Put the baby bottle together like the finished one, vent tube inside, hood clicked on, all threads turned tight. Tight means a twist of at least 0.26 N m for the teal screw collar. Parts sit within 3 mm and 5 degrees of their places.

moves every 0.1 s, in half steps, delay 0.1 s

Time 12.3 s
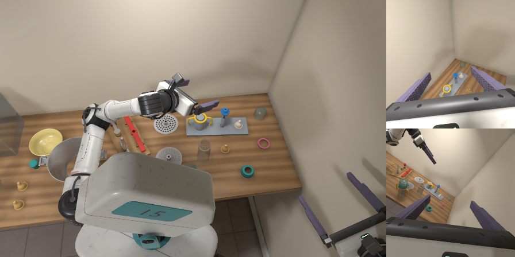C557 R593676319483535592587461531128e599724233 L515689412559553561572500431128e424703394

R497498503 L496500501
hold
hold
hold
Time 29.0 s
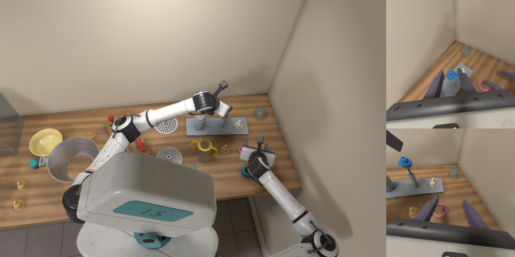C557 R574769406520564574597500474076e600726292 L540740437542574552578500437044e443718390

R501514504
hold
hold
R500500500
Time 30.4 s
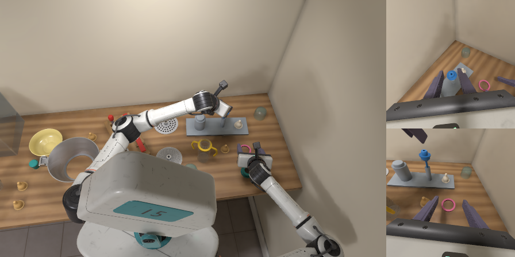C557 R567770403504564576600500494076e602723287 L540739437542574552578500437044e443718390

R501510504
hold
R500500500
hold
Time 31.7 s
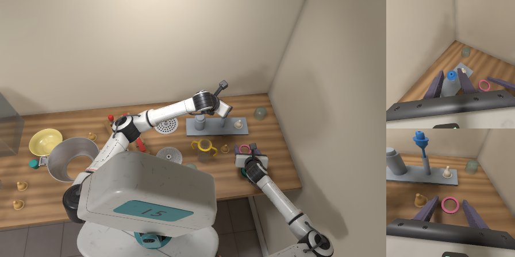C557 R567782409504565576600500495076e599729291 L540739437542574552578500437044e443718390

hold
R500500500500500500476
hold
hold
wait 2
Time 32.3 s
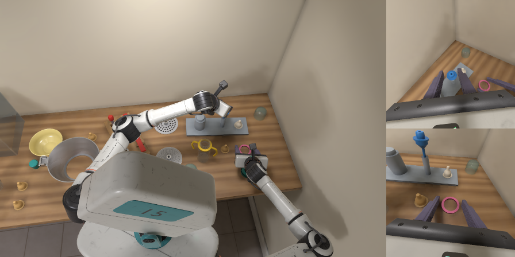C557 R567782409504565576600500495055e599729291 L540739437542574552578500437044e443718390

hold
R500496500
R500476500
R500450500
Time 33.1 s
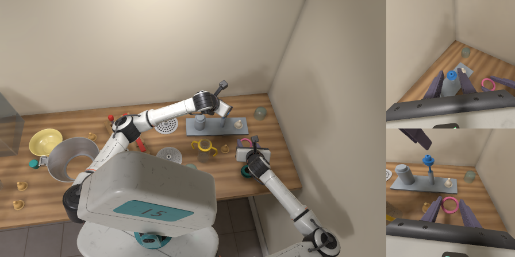C557 R563762408501564577600500498055e601719292 L540739437542574552578500437044e443718390

R445412488500486500500
R441414489500486500500
R435420488500484500500
R429424486500482500500e495456521
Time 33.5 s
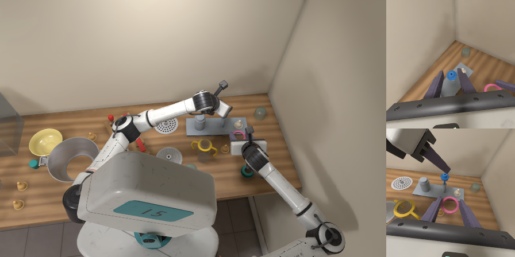C557 R550743405493564576600500509055e601712296 L540739437542574552578500437044e443718390

R420436484500480500500e489462528
R410454481498478500500
R402486479500476502500
R404514480500476502500
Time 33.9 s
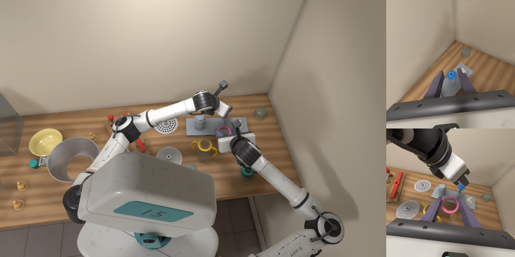C557 R530733401480565574597500526055e598706302 L540739437542574552578500437044e444718390

R424536483500480500500
R447546489500488500500
R472540495500494500500
R490528498
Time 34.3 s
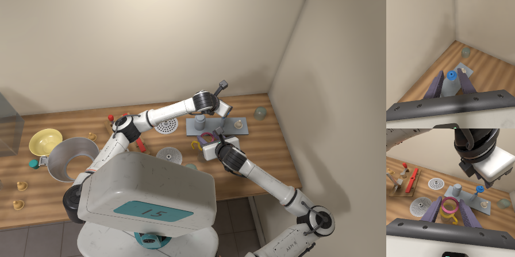C557 R517742398473565571593500536055e595711306 L540739437542574552578500437044e444718390

hold
R500504500
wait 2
R502500500
hold
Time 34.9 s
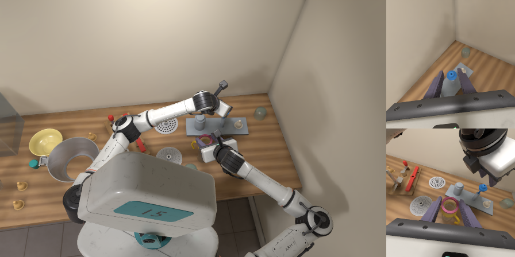C557 R517744398473565571593500536055e595712306 L540739437542574552578500437044e444718390

hold
hold
R500510500
R500518500
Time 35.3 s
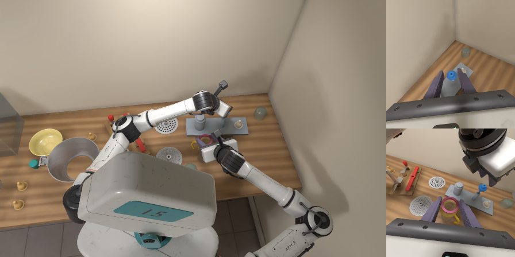C557 R517744398473565571593500536055e595713306 L540739437542574552578500437044e444718390

R500520500
R500520500e501508496
R500522500e501506496
R500520500500500502500
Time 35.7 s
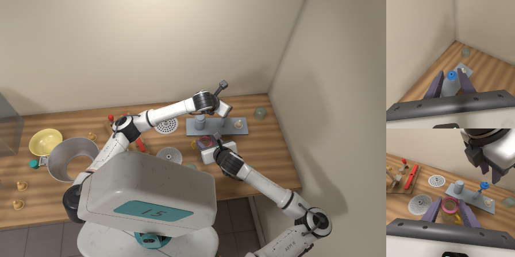C557 R517749398473565571593500536055e595715305 L540739437542574552578500437044e443718390

R500516500
R502512500
R500506500
hold
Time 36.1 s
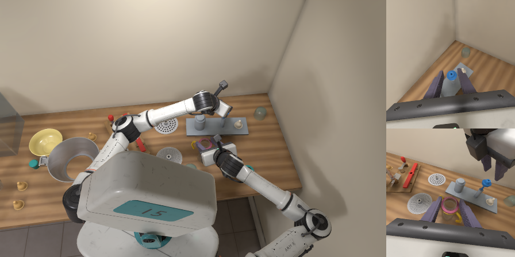C557 R517752398472565571593501536055e595716305 L540740437542574552578500437044e443718390

hold
hold
R500500500500500500518 L505520505
L511538513
L513542514
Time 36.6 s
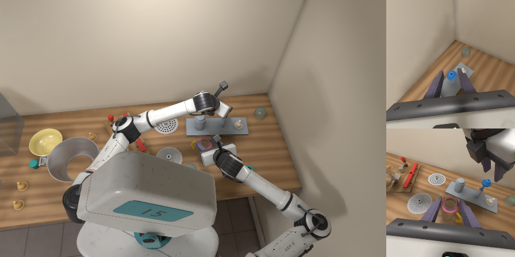C557 R517752398472565571593501536068e595716305 L542744438542574552578500438044e444719389

L510534511
L506526508
R500496498 L502516507
R505478489 L501506502
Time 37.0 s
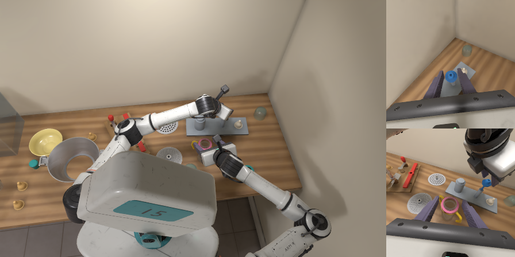C557 R517752398472565571593501536073e595716305 L543750440542574552578500437044e445722388

R513458483500500500477 L500502500500500500473
R529454491500504500500
R547464512502510500500
R564496541502516500500
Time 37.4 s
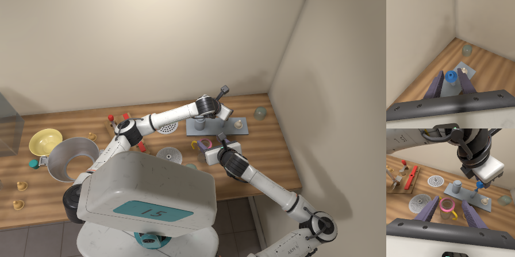C557 R524743397475564573595501532061e598712301 L543750440542574552578500437044e445722388

R571524563502520499500e497510503
R572538574502522499500e490512514
R572538574504522501500 L500500502
R574538573504522501500
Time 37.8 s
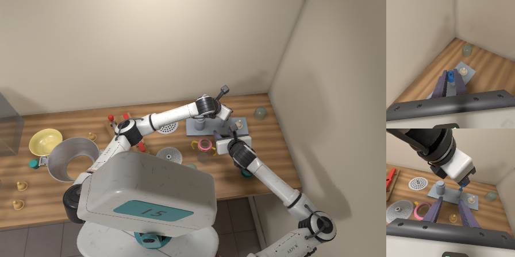C557 R540749412487563577599500517050e597715303 L543750440542574552578500437020e445722388

R574538573502522500500 L500496500
R572538574502522500500 L500474500
R570538572504520499500e476516529 L500450500
R557542560504516499500e477516527 L500430500
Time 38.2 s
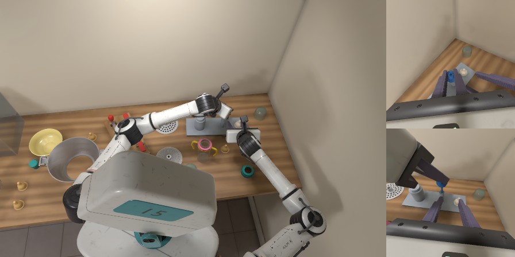C557 R556758428499562579600500501050e592719309 L543744441542574552578500437019e446719389

R539544549502512499500 L500420498
R521538532502508500500 L500414498
R506526516 L497416495
R500512506 L486422474
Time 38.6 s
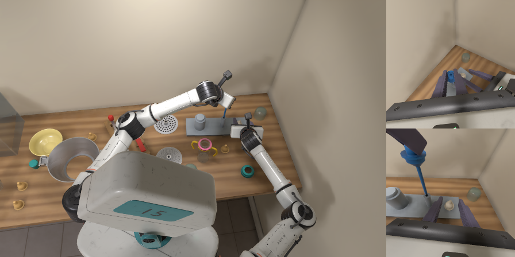C557 R562766436503561579600501495050e588723313 L543726440542574552578500437019e449708389

L474432450
L460452430
Re500498500 L453472418e471506509
R500502500 L450480411e473504508
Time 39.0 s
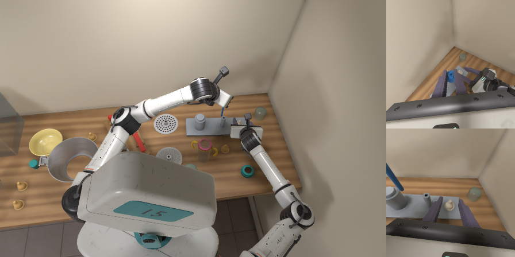C557 R561766436503561579600501495050e588723313 L535714425542574553578500437019e443706391

L451480409e463482509
R500500500 L450478411e454452509
L450484413e451438506
L457502425e460452502
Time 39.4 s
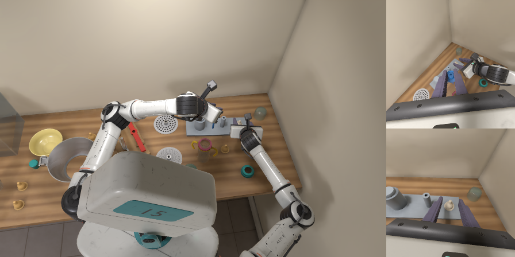C557 R561767436504561579600501495050e587723313 L524710406542573553578500437019e434697393

L469518443e465466501
L483528469e471478501
L494526490e484490500
L499516498
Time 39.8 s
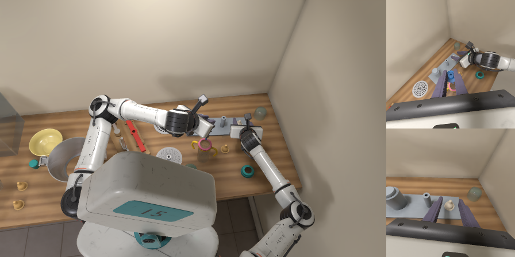C557 R562766436504561579600501495050e587723313 L520714398542574553578500438019e428692393

hold
hold
hold
hold
L500520500
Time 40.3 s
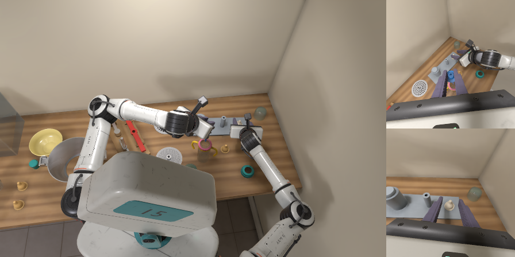C557 R562766436504561579600501495050e587723313 L520715398542574552578500437019e428692393

L499542498
L499562498
L498576500
L500582500
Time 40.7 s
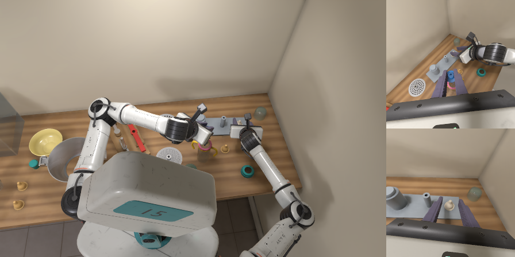C557 R562766436504561579600501495050e587723313 L519728398542574552578500438019e426700394

L500576500
L500562500
L500548500
L500534500
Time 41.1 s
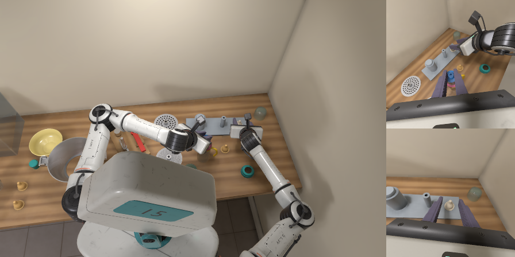C557 R562766436504561579600501495050e587723313 L519742398542574552578500437019e425708394

L500526498
L500518500
L498512500
L498506500
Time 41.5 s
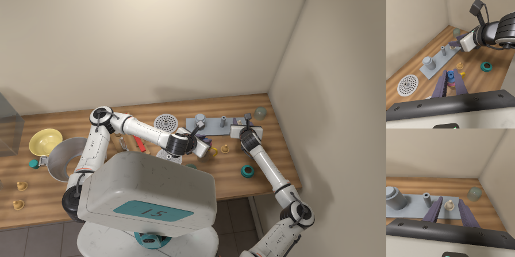C557 R562766436504561579600501495050e587723313 L519746397542574552578500437019e424710394

L500502500
hold
hold
R500516508 L500500500500500500521
R500532515
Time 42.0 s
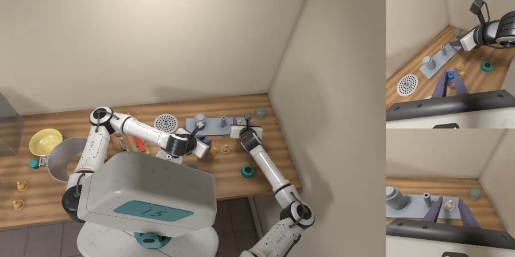C557 R562768437504561579600501495050e587723313 L519747397542574552578500437019e424710394

R499540518
R499538518500500498500
R500532515
R501526511 L498496500
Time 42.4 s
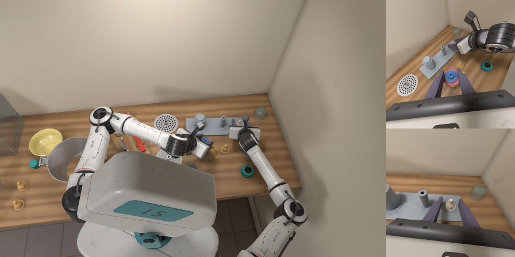C557 R562776440504561579600500495050e583727316 L519747397542574552578500437040e424710394

R500516508 L494476492
R501510504 L485454486
L471440478
R500500500500500500477e500498500 L452434477e469458500
